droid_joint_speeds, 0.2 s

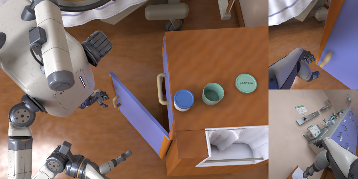R joints 58 48 -29 132 35 -63 116, 481 -72 1059, 50 85 -18, 86 -46 22, 96, tips 15 -12 123, 21 106 124, 4 106 125, -13 107 122, -28 104 102. L joints -34 4 -46 71 134 80 39, 37 146 370, 53 21 -82, 68 -68 26, 40, tips 15 -20 124, 21 -74 126, 4 -74 126, -12 -75 122, -28 -76 109. Torso joints 370. Camera 556 -119 1882, -28 26 -92, 74 67 -3

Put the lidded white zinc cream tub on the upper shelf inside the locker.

[0.00, 0.00, 0.00, 0.00, 0.00, 0.00, 0.00, 0.00, 0.000, 0.000, 0.000, 0.000, 0.000, 0.000, 0.000, 0.000, 0.000, 0.000, 0.000, 0.000, 0.000, 0.000, 0.000, -0.22, 0.22, -0.11, 0.20, -0.01, -0.21, -0.13, 0.53, 0.001, 0.015, -0.001, 0.000, -0.012, 0.000, 0.000, -0.012, 0.000, 0.000, -0.012, 0.000, 0.000, -0.016, 0.000, 0.000]
